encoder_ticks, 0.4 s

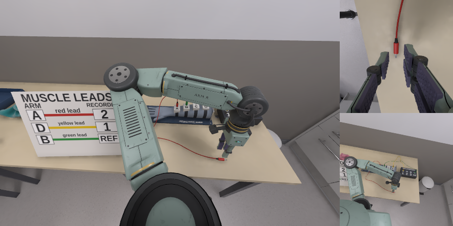R joints -30 108 78 134 -117 -82 -9, 446 -224 80, -11 -4 -99, 99 -11 -10, 24. Torso joints 601. Base. Camera 235 1 531, 68 1 -73, 1 -100 0
1706,3273,2933,3578,722,1110,1945,24,601,0,0,2048

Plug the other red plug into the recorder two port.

1710,3246,3023,3616,808,1162,1940,21,602,0,0,2048
